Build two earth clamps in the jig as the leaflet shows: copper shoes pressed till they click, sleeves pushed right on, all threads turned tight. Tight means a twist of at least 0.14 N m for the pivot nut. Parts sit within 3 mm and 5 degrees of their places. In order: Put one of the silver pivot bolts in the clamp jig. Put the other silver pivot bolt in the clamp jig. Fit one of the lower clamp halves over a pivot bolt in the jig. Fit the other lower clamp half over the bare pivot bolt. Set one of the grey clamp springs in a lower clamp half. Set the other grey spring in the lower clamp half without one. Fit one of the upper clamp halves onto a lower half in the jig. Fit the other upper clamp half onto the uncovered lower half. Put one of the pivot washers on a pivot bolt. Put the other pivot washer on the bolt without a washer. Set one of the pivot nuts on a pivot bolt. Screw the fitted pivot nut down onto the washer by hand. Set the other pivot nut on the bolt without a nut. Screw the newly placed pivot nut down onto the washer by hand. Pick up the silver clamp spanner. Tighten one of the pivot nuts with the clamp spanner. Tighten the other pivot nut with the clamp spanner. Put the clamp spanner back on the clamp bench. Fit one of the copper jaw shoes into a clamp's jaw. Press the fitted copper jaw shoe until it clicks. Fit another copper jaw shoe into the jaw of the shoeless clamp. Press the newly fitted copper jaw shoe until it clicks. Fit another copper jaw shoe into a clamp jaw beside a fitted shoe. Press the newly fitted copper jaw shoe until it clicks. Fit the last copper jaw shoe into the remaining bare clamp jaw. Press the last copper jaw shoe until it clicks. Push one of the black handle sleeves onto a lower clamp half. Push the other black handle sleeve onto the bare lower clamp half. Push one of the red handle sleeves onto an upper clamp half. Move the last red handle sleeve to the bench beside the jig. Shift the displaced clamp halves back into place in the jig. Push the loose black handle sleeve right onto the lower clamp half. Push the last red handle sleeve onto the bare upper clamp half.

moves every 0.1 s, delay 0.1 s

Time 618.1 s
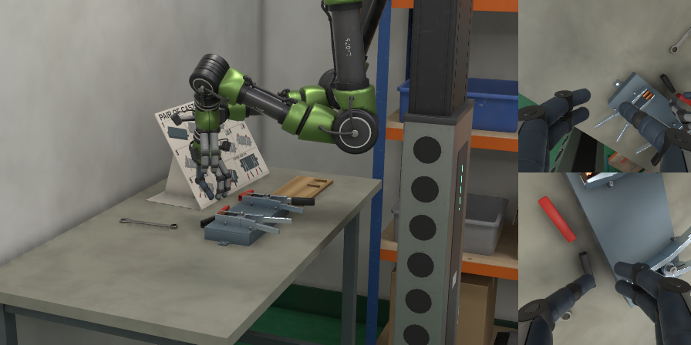C516 R466671768524595481573469439021t500480645i512519646m488519646e549599784 L467634719500600500484500599031t500525645i512476647m488476647e551604687

R497511499
R501504500
R502501500500500501500
hold
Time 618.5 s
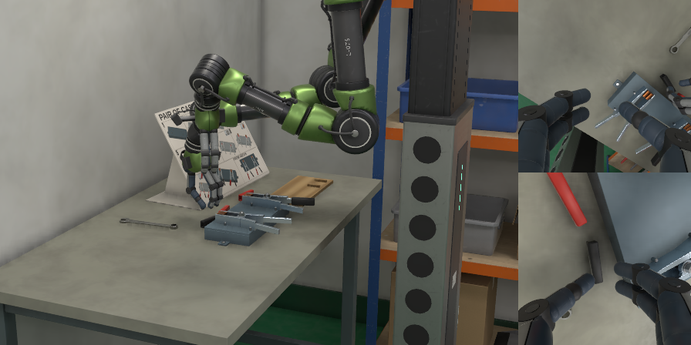C516 R465674767524595481574469441021t500480645i512519646m488519646e547599784 L468634719500600500484500599031t500525645i512476647m488476647e551604687

hold
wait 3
R502499501
hold
hold
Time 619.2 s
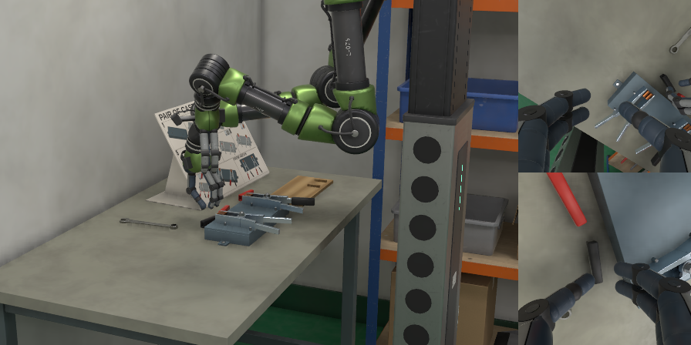C516 R465674767524595481574469441021t500480645i512519646m488519646e548599784 L467634719500600500484500599031t500525645i512476647m488476647e551604687

hold
R501505501
R502511501500499500500
R502516501
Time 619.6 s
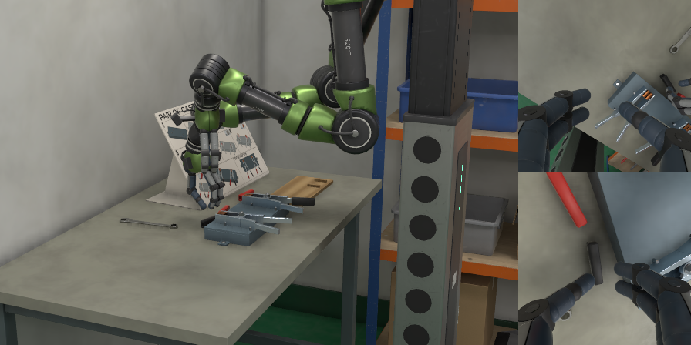C516 R465675768524595481574469441021t500480645i512519646m488519646e548599784 L467634719500600500484500599031t500525645i512476647m488476647e551604687

R501518501
R501519501
R501517501
R501513500
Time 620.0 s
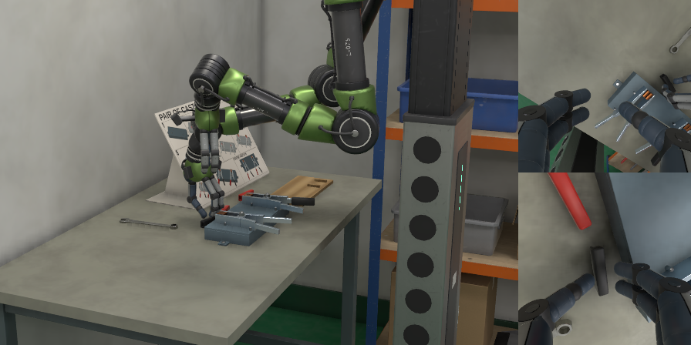C516 R465682768525595481575469441021t500480645i512519646m488519646e546598784 L467634719500600500484500599031t500525645i512476647m488476647e551604687

R501509500
hold
hold
hold
